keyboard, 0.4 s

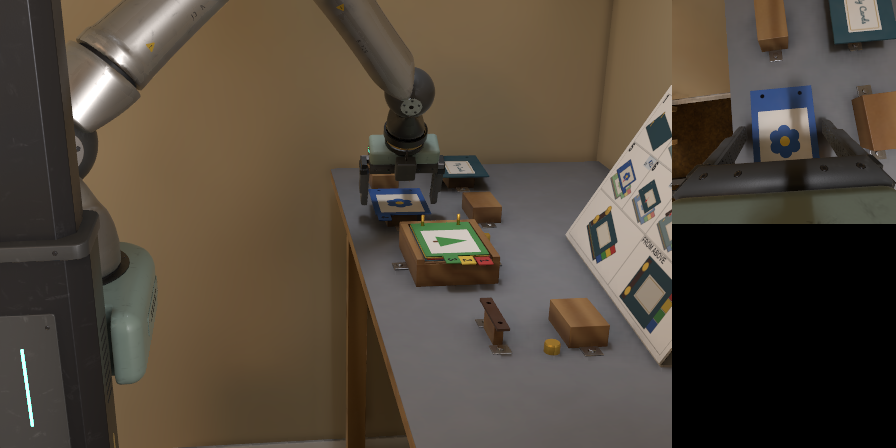R 107 494 1448, -2 90 44, 100 0 5, 108. Base. Camera 535, 0 35 94, 100 0 0

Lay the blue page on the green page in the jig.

> r5 x23
